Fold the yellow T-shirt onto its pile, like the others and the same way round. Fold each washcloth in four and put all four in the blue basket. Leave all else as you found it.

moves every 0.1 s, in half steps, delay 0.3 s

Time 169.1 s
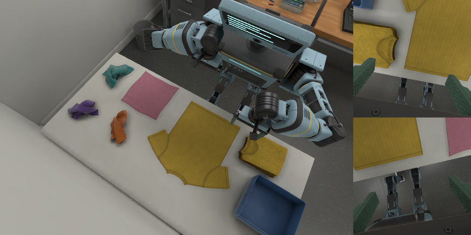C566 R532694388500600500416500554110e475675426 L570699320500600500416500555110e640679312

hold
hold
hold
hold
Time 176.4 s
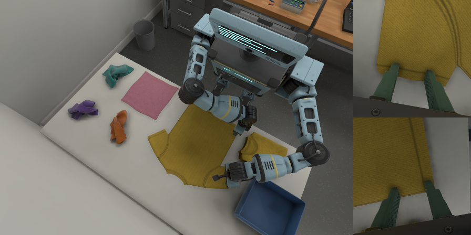C566 R588774348500600499555501584040e516696367 L564774282500600500502500600040e639706296

L500508500501502501500
hold
L501508501500500500500
hold
hold
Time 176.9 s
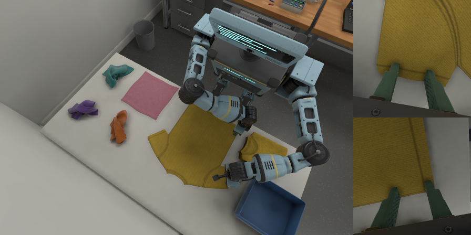C566 R588774348500600500555500584040e516696367 L564774282500600500503500600040e639706296

R499506499500500500493 L500508500500500500493
R497506497
R497504494500500500490 L501508501503500500490
R496506493 L503506500
R496506493499500501490 L501508499500500500493
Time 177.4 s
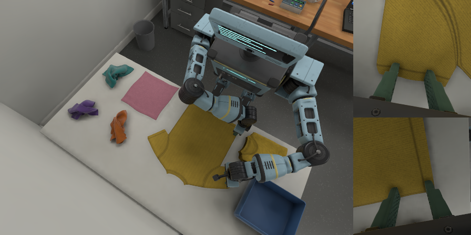C566 R588774348500600500555500584040e516696367 L564774282500600499503501600040e639706296

R494506495499500501493
R494506495500500500490 L503508500500500500495
R496506493
R496504493500500500496 L503508500501500499495
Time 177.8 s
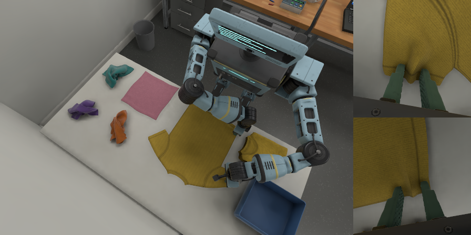C566 R587774347500600500555500584028e516696367 L564774282499600500503500600023e639706296

R496506493
R494506495499500501495 L501508499501500499495
R494506495
R494506492500500500497 L501508501500500500497
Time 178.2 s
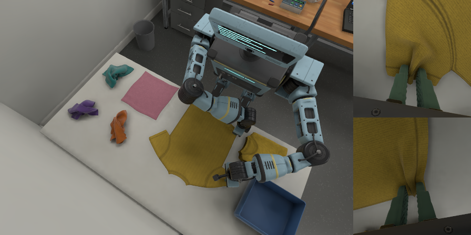C566 R586774346500600500555500584014e515697367 L564774282499600500503500600014e639706296

R494506492
R494506495
R496504496
R496506496 L501508499
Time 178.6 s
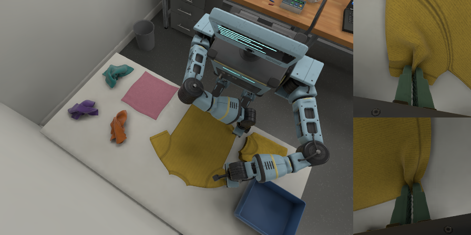C566 R586774345500600500554500584005e515697367 L564774282499600500503500600004e639706296

hold
hold
hold
hold
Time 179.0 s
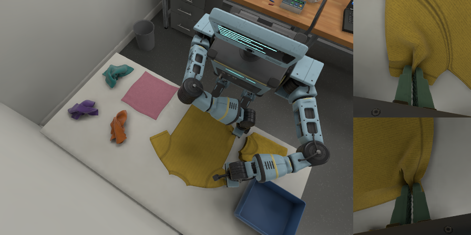C566 R585774344500600500555500584005e515697367 L564774282499600500503500600004e639706296

hold
R497504497
hold
R497506497
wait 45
R497500500499500499500 L499494501500504497500
R494494500497500497500 L496480502498508496500
R494488500496500496500 L490470505497510497500
R496484504496500496500 L489466509497510497500
R495482506497500494500 L486466509498512496500
R493482504497500494500 L485466510497514494500
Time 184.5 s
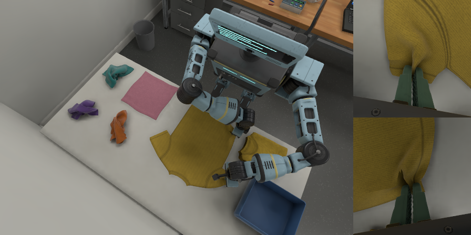C566 R585774344501600499555500584005e513696368 L564772282501600499506501600004e638705296

R490484505497500494500 L479466513497514494500
R489484506496500493500 L476464514497516494500
R488484510496500493500 L474466517496518493500
R486484512496500493500 L468468520496518493500
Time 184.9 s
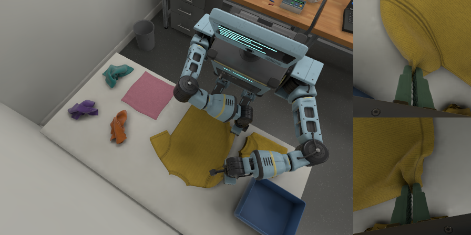C566 R584770345505600496555501584005e509694369 L561765284504600497515503599004e635702296

R485484510495500490500 L465472522496520493500e454474509
R482486511495500490500 L463472523494522492500e452476510
R482488513494500492500 L460476526494524492500e450480513
R482490513494500492500 L459482530495524490500
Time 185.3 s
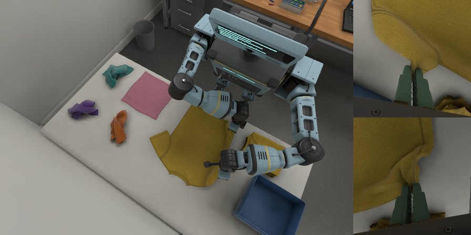C566 R581767347510599493555501584005e503692372 L555757288508599493528504596004e627698297

R481490512494500489500 L456484530494524492500
R478496515494500489500 L454494529494524492500
R478498515493500490500 L454496529494526492500
R479500513495500490500 L454500529495526490500
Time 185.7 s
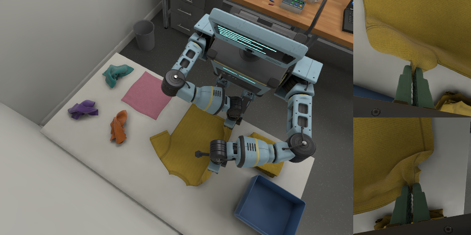C566 R577763349517598488555501584005e495691376 L546752294513598487544506589004e616693300

R479502513495500490500 L456506530494524492500
R481504512493500490500 L457512528494524492500
R482506513493500490500 L460516526494524492500
R483508512495498490500 L463520525496522493500
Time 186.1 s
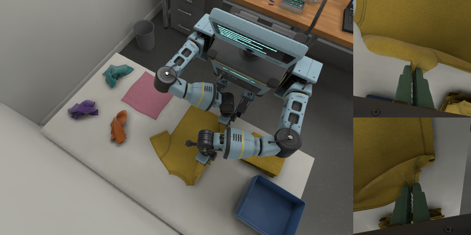C566 R572763352525595483555500584005e486693382 L536751300516597480561506579004e604692305

R485510510497498492500 L464524524496520493500e459506530
R485512510496500493500e474510525 L468528520496520493500
R486512509494500492500 L472528518496518493500
R489512506496500493500 L477530516497516494500
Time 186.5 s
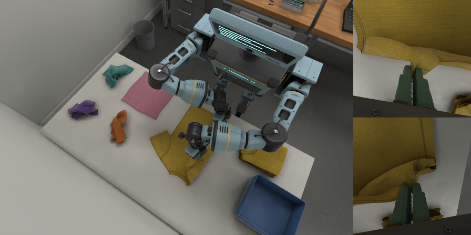C566 R568764355532592479554500584005e478697388 L527754306518595473574504567004e593694311

R490514507497500494500 L478532515496516496500
R492516506497500494500 L482532511496514496500
R495516506497500494500 L488534510498512496500
R496514504496500496500 L489532509497512497500
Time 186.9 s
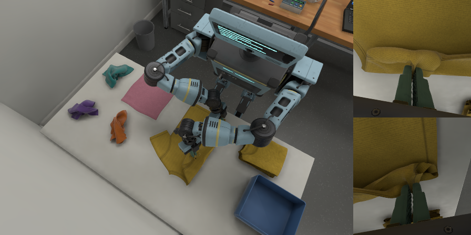C566 R565767357537590476554500584005e473700394 L521760310519593468583502556004e585697317

R497514503497500497500 L490530507497512497500
R496514502498500496500 L493526504497508497500
L497516500499504499500
hold
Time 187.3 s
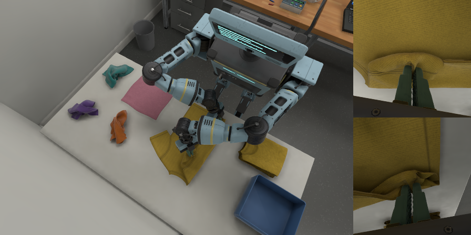C566 R564770358540587473554501584005e470704397 L518768313519591464588501547004e582701321

hold
hold
R503500500496500496496 L504500498494500497500
R504500498493500490497 L507496496488500495496
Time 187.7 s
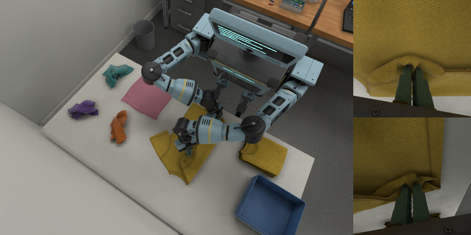C566 R563771358542586473554500584005e469706399 L517771313519591462590500544004e580703322

R506500497490500485500 L508494494486500492500
R510498495489500482500e485526527 L511494494483500489500
R510498495488500481500e486528530 L512492492480500489508
R510496495485500478500e486534536 L514490491477502490490
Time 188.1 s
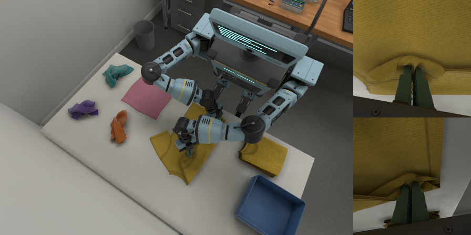C566 R564771358545584470554501584003e468708401 L517771313520589458590500544003e580703323

R510496495485500478500e486538539 L515490492476502488500e485490516
R508496497487500479500e490536537 L512492492478500488500
R507498498491500486500e494522524 L507494496487500493500e493508507
Le504520496
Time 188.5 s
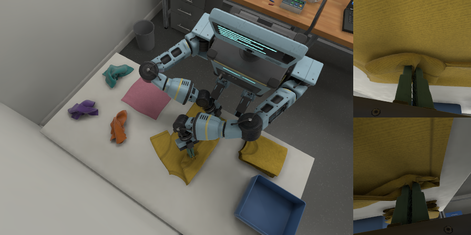C566 R565771357557573463554501584003e465714408 L520769311527579445590500544003e577702326

R501500499 L503502500e507524493
R501498499497500494500 L506498497494500497500e501518499
R506498497491500486500 L508496494486500492500
R507496498491500483500 L508494497483500492500
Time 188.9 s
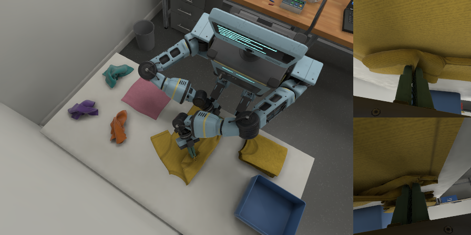C566 R567770357564565458554501584003e463719413 L522768310530572437590500544003e576703328

R506496497491500486500 L508492497486500492500
R503498497494500492500 L506494497491500495500
hold
R500500500499500499500
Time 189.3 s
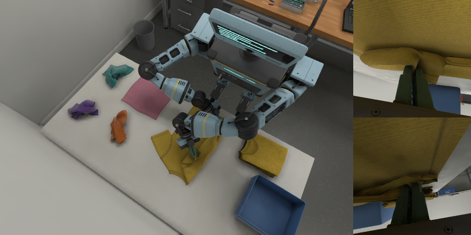C566 R568769356569557455554500584003e463723416 L523767309533565432590500544003e575706328

hold
hold
R504496498501500501509 L506490497504498501509
R506490497503500503490 L511476491507494504508
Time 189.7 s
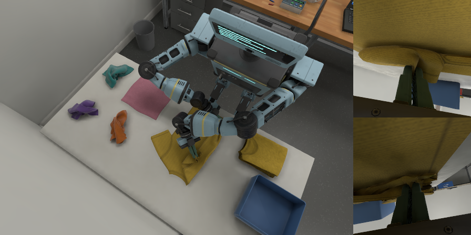C566 R568769356571553454554501584003e463725418 L524766309535562429590500544003e575706329

R507486496504500504500 L514468488510488504500
R507486496504500504500 L517466488511486502490e514468483
R508486494503500506500 L521464487511486502500e515458481
R511486494503500506500 L522462485513484504500e518454481
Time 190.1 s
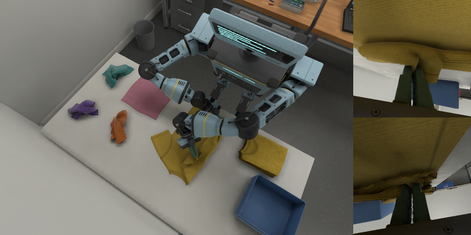C566 R569768356570554454554500584004e463724417 L525764308535564432589500546004e576704327

R514488491504500507500 L526466483514482505500e522454479
R515488490504500507500 L528472482516482507500e527458476
R515492490504500507500 L530480479514480508500e529468475
R515496490504500507500 L532486478510480510500e527470476
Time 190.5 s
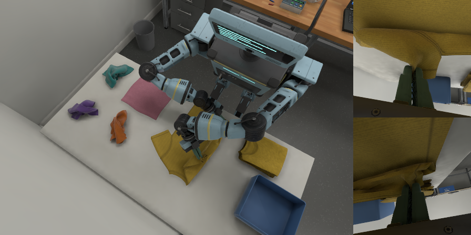C566 R571765354568558456555500584003e464721412 L529756305541571442583497555003e580696323

R515498490504500507500 L532490478507480510500e532478475
R517498488504500507500 L533492479505478510500e536486473
R517498488504500507500 L535492478505478510500
R518498489504500504500 L533494476505480510500
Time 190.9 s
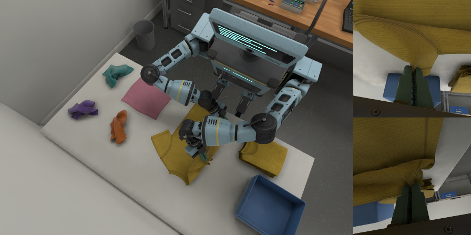C566 R574763352565563458555500584003e467718405 L536751301543578455575496566003e586688318

R515500490504500504500 L532498478506482508500
R515500490503500506500 L529498481504484507500
R514500491502500504500e515486475 L523498484502486507500
R510500493502500504500e513488480 L519500485502488507500
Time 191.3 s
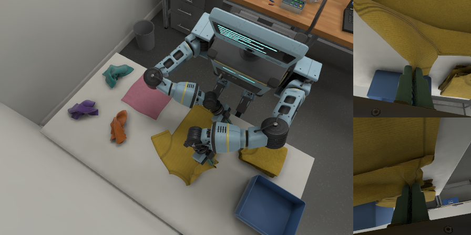C566 R578763350562568460555500584003e471716399 L543750296543583465564499577003e594685311

R506500497 L512500492
hold
R500500500
hold
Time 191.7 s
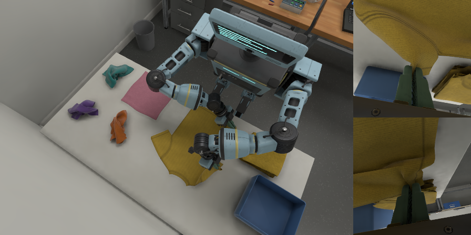C566 R581763348559571461555500584003e475714394 L549750292542586472555500583003e601685307

hold
hold
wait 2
R497500503499500499500 L492500503500502497509
R494500503498500496500 L485500508498506493500
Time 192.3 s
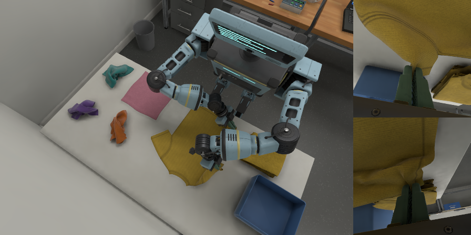C566 R581763348559571461555500584003e475714393 L549749292542587472555500584003e602685307

R493500504497500494500 L481502512495510490507
R492500506497502494500 L478502512495512490490
R490502507497502494500 L476502514495514490500
R490502505497500494500 L475504515494512489500
